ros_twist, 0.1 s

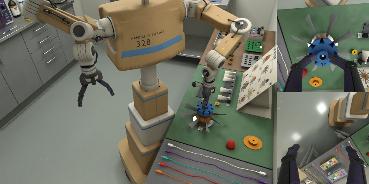R 272 -386 1167, 0 0 -100, 0 100 0, 126, tips 0 -74 146, 0 74 147. L 331 185 911, 0 0 -100, -63 78 0, 25, tips 0 21 145, 0 -21 146. Base. Camera 1056 -497 1809, -72 28 -63, 42 90 -8

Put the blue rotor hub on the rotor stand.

right_twist: {linear: {x: 0.000, y: 0.000, z: 0.000}, angular: {x: 0.00, y: 0.00, z: 0.00}}
right_gripper: {position: 0.126}
right_thumb: {thumb_x: 0.000, thumb_y: 0.000, thumb_z: 0.000}
right_index: {index_x: 0.000, index_y: 0.000, index_z: 0.000}
left_twist: {linear: {x: -0.001, y: -0.001, z: -0.026}, angular: {x: 0.00, y: 0.00, z: 0.00}}
left_gripper: {position: 0.011}
left_thumb: {thumb_x: 0.000, thumb_y: 0.000, thumb_z: 0.000}
left_index: {index_x: 0.000, index_y: 0.000, index_z: 0.000}
cmd_vel: {linear: {x: 0.000, y: 0.000}, angular: {z: 0.00}}
